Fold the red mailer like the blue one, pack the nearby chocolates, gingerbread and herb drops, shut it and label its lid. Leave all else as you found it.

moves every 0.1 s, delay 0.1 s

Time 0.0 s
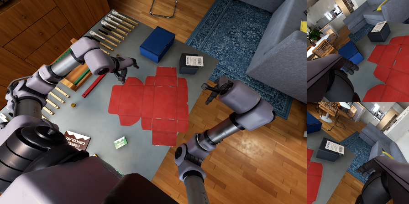C572 R570624303500600500554500584096t515488623i526605624m505606625r484606622l460602603e538636232 L468638335500600500446500416096t515512623i526395624m505394625r484394622l460398603e379605290

hold
R500497500 L500497500
R500490500e500491501 L500490500e500490500
R500481500e500482500 L500481500e500482500
R500477501e500477500 L500477501e500477500
R500478500e500478500 L500478500e500478500
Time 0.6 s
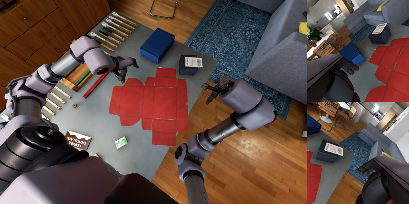C572 R570623303500600500554500584096t515488623i526605624m505606625r484606622l460602603e538636233 L468637335500600500446500416096t515512623i526395624m505394625r484394622l460398603e379604290

R500482500e499480498 L500482500e500481499
hold
hold
hold
hold
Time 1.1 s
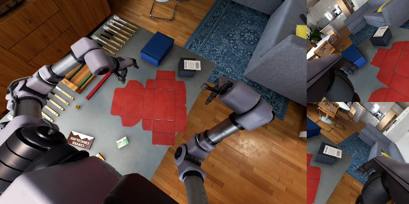C572 R570624303500600500554500584096t515488623i526605624m505606625r484606622l460602603e538636232 L468638335500600500446500416096t515512623i526395624m505394625r484394622l460398603e379605290

hold
R500499500
L501499499499500499500
L503500497498499497500
L507501494495497494500
L511502489492495491500
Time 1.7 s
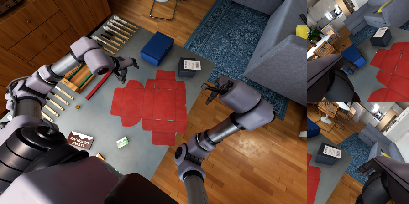C572 R570624303500600500554500584096t515488623i526605624m505606625r484606622l460602603e538636232 L469638335503600498447500415096t515512623i526395624m505394625r484394622l460398603e378605290

L515501485489493488500
L518500482486491484500
L521499480482489481500
L524496478478487479500
L525492477474485478500
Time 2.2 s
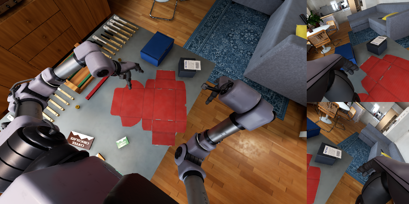C572 R570624303500600500554500584096t515488623i526605624m505606625r484606622l460602603e538636232 L479637325531592477460491409096t515512623i526395624m505394625r484394622l460398603e379609287

L525488477470482476500
L525484478465479474500
L524481481462478474500
L522476485457477474500
L518474491453476474500
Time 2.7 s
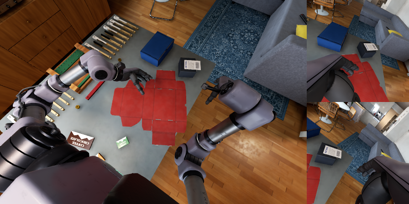C572 R570624303500600500554500584096t515488623i526605624m505606625r484606622l460602603e538636232 L494628313577545454479450416096t515512623i526395624m505394625r484394622l460398603e380615282

L513472498449475474500
L509471506443473473500
L504472514440474473500
L498475522435474472500
L491479529433475470500
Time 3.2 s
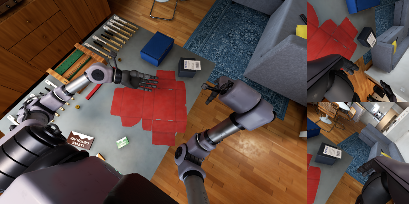C572 R570624303500600500554500584096t515488623i526605624m505606625r484606622l460602603e538636232 L500610317595468492467407481096t515512623i526395624m505394625r484394622l460398603e380621273

L483484537430475466500
L475491544427474462500
L469502546428474461500
L464515543432475461500
L463528537436475463500
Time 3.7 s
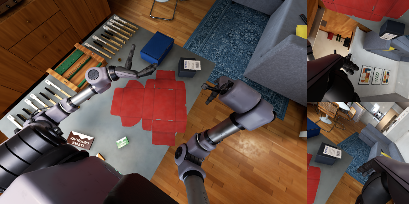C572 R570624303500600500554500584096t515488623i526605624m505606625r484606622l460602603e538636232 L486605341550468580414473543096t515512623i526395624m505394625r484394622l460398603e382629261

L465540528441476467500
L468549519443477469500
L475553506449479474500
L481555496452481478500
L489553486456485483500
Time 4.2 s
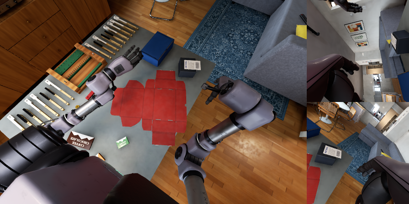C572 R570624303500600500554500584096t515488623i526605624m505606625r484606622l460602603e538636232 L469629352516538591411545497096t515512623i526395624m505394625r484394622l460398603e386634251

L494549480460488486500
L499542475465491489500
L504535472469494492500
L506529472473497494500
L507523473477499495500
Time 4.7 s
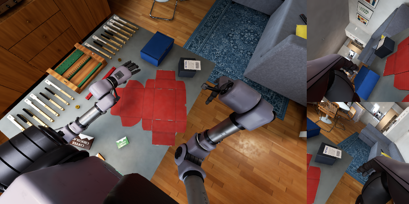C572 R570624303500600500554500584096t515488623i526605624m505606625r484606622l460602603e538636232 L467656339517587547429544444096t515512623i526395624m505394625r484394622l460398603e391639241

L507518476482500497500
L506513480486500498500
L505508486490500499500
L502504493494501499500
L501501498
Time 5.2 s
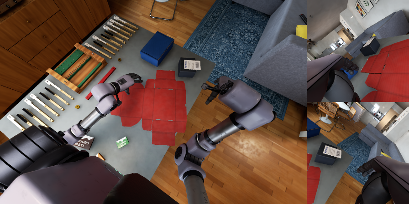C572 R570624303500600500554500584096t515488623i526605624m505606625r484606622l460602603e538636232 L471664327522595522432531434096t515512623i526395624m505394625r484394622l460398603e394640239

hold
hold
hold
R501501500 L500500500
R503502500500500498500
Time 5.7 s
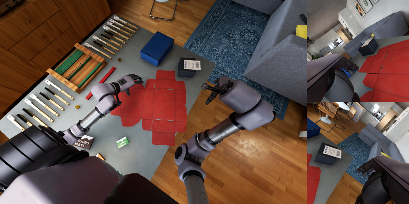C572 R570624303500600500554500584096t515488623i526605624m505606625r484606622l460602603e538636232 L471664327522595521431531434096t515512623i526395624m505394625r484394622l460398603e393640239

R506505500500499496500
R508507499501499495500
R512510499501499493500
R516512498500498491500
R519514498500497488500
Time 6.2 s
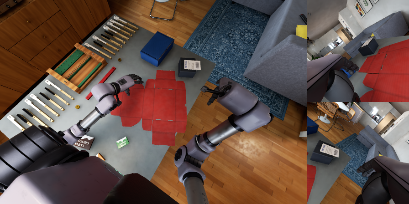C572 R575627303509600501552495585096t515488623i526605624m505606625r484606622l460602603e538638228 L471664327522595521431531434096t515512623i526395624m505394625r484394622l460398603e393640239

R521515496500497486500
R522516495500497484500
R524517494499496482500
R526518492499495480500
R526517490498494478500
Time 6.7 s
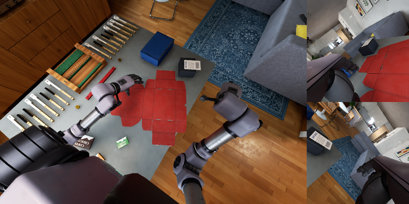C572 R587635301536593501543482588096t515488623i526605624m505606625r484606622l460602603e537645217 L471664327522595521431531434096t515512623i526395624m505394625r484394622l460398603e393640239

R525515488497494476500
R525514486496493473500
R524512485495492471500
R522508484493491469500
R519503485491490466500
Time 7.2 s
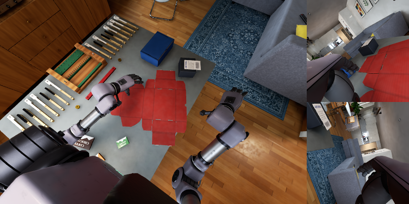C572 R602641295573568503521473594096t515488623i526605624m505606625r484606622l460602603e536650200 L471664327522595521431531434096t515512623i526395624m505394625r484394622l460398603e393640239

R516496487489490462500
R513488490487490458500
R510479494484490452500
R505469499482492446500
R498460505479495440500
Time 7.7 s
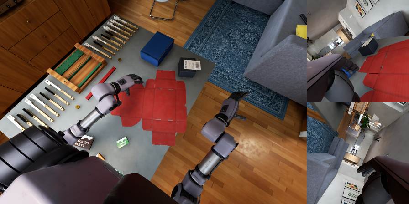C572 R610633290599502511489493599096t515488623i526605624m505606625r484606622l460602603e535652186 L471664327522595521431531434096t515512623i526395624m505394625r484394622l460398603e393640239

R489455510478498436500
R481455514479501435500
R474458517480504435500
R467462520481507433500
R461471522484509434500
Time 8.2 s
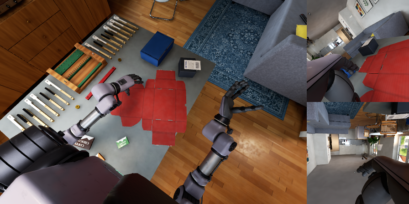C572 R599608297546416528509536593096t515488623i526605624m505606625r484606622l460602603e538652189 L471664327522595521431531434096t515512623i526395624m505394625r484394622l460398603e393640239

R456482522486509435500
R453492522489509434500
R453503520491508434500
R455514518494506436500
R457523516496505436500
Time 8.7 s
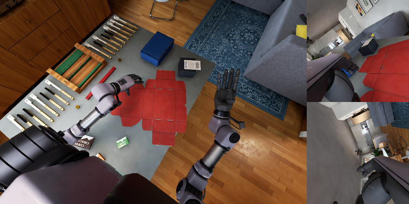C572 R572603308449427546557512582096t515488623i526605624m505606625r484606622l460602603e542651197 L471664327522595522431531434096t515512623i526395624m505394625r484394622l460398603e393640239

R463531513498502438500
R470537509499500441500
R476541504501497443500
R483543501502495446500
R490544498503492450500
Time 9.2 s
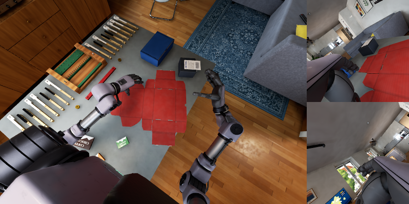C572 R554624312412508546538455581096t515488623i526605624m505606625r484606622l460602603e546649204 L471664327522595521431531434096t515512623i526395624m505394625r484394622l460398603e393640239

R496542495503490454500
R501540492503488457500
R504537489503487461500
R507532488502486466500
R510529487502485469500
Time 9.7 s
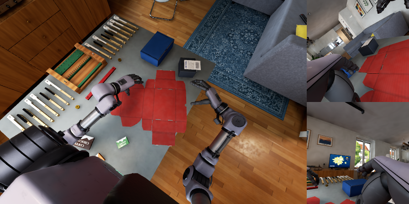C572 R554647308433567534481441578096t515488623i526605624m505606625r484606622l460602603e549646209 L471664327522595521431531434096t515512623i526395624m505394625r484394622l460398603e393640239

R511526487501485472500
R512522487501486476500
R511518488501487480500
R511514489500488483500
R510511490500489486500
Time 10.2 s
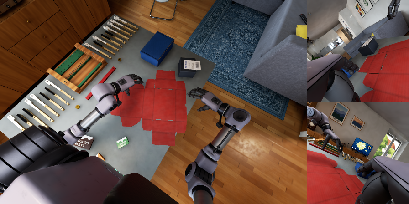C572 R561660301461589523439457566096t515488623i526605624m505606625r484606622l460602603e551644213 L471664327522595521431531434096t515512623i526395624m505394625r484394622l460398603e393640239

R508509491500490488500
R507506492500493491500
R505504494500495494500
R504503497500497496500
R502501499499498498500
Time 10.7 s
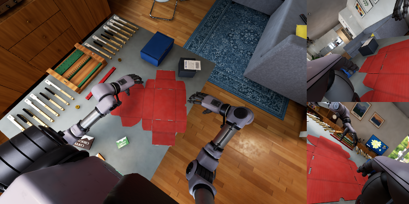C572 R566664297474595519424468557096t515488623i526605624m505606625r484606622l460602603e551644215 L471664327522595521431531434096t515512623i526395624m505394625r484394622l460398603e393640239

R500500500
hold
hold
hold
Lt507496501i500497499m500499500
Lt537473501i501491496m500491499r500496499l500499500
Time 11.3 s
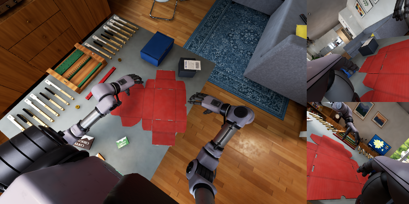C572 R566664297475595518423469556096t515488623i526605624m505606625r484606622l460602603e551643215 L471664327522595521431531434096t515512623i526394624m505394625r484394622l460398603e393640239

Lt557443487i503475486m500478495r499486495l499495497
Lt548419466i504468477m500462483r497472485l498490493
Lt508415454i503471476m500466480r497470480l496484486
Lt485442465i502486486m500479484l496484484
Lm500492492r499490491
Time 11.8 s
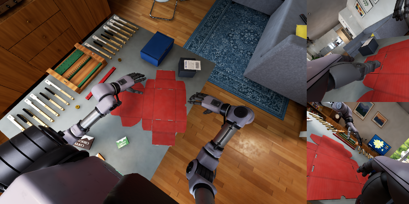C572 R566664297475595518423469556096t515488623i526605624m505606625r484606622l460602603e551643215 L471664327522595521431531434044t575415584i530359601m505352607r481362604l458386594e393640239

Lt491492496i500499498m500497497r500496495l499495494
Lt494496498
Rt507504501i500503499m500501500 Lt494496499i500499499m500499499l500498497
Rt537527501i501509496m500509499r500504499l500501500
Rt557557487i503525486m500526493r499514495l499505497 Lr500499500
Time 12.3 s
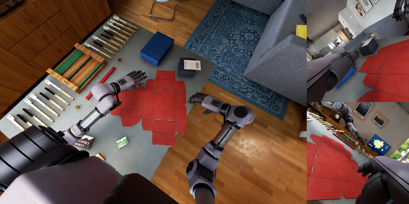C572 R566664297475595518423469556096t521491624i526607624m505607625r484606622l460602603e551643215 L471664327522595521431531434030t557397575i530357597m505347602r480356597l456381589e393640239

Rt548581466i504532477m500533487r497528485l498510493
Rt508585454i503529476m500529484r497530480l496516486
Rt485558465i502514486m500520484l496516484
Rm500512489r499510491
Rt491508496i500501498r499505495l499505494
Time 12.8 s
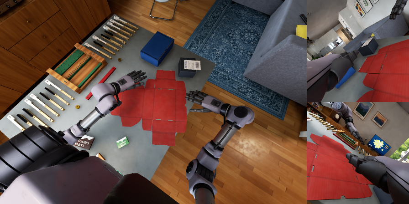C572 R566664297475595518423469556037t570593580i530642599m505647608r480640602l457616592e551643215 L471664327522595521431531434030t555396575i530357597m505346602r480355597l456380589e393640239

Rt495504498
Rt494504499i500501499l500502497 B495500503
B482500509
B466500516
B456499520
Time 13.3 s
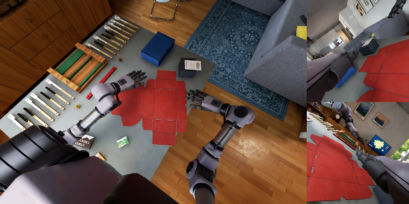C571 R566664297475595518423469556030t556604575i530643597m505654602r480645597l456620589e550643214 L471664327523595522431531434030t555396575i530357597m505346602r480355597l456380589e392640236

Rt501500500 B455499521
Rt500500499 B466500516
Rt501500500 B483500508
Rt499500500
hold
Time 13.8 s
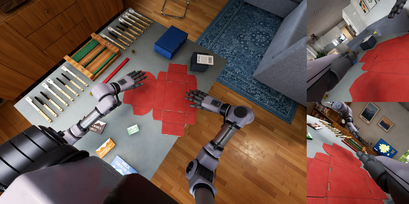C572 R566664297475595518423469556030t557603574i530643597m505654602r480645597l456620589e552643215 L471664327522595521431531434030t555396575i530357597m505346602r480355597l456380589e393640239

hold
Rt498501500
hold
hold
R502531492500495500500 L507531504
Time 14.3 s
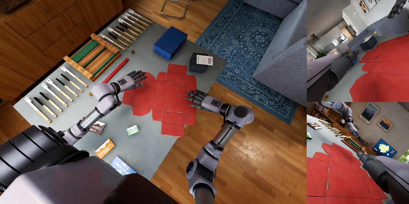C572 R566664297475595518423469556029t555604574i530643597m505654602r480645597l456620588e551643215 L471664327522595521431531434030t555396575i530357597m505346602r480355597l456380589e393640239

R503560485500489500500 L513560508
R505570481500488500500 L516570506
R504561486501490500500 L512562506
R501550491500494500500 L506550505
R500540494 L503540502
